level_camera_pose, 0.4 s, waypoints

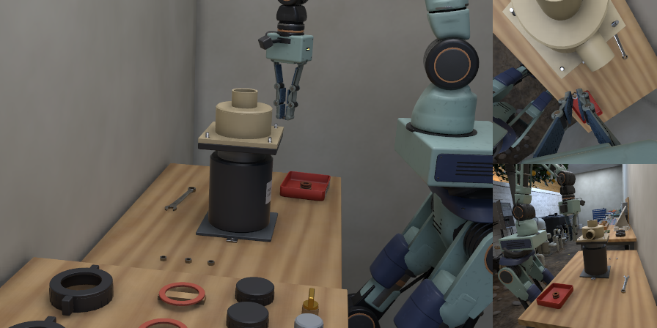R 108 317 1536, 0 100 0, -85 0 53, 12. Camera 571, 1 28 96, 100 -4 0
R527579634500600500415500553012

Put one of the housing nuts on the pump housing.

R523571626500600500403500525000
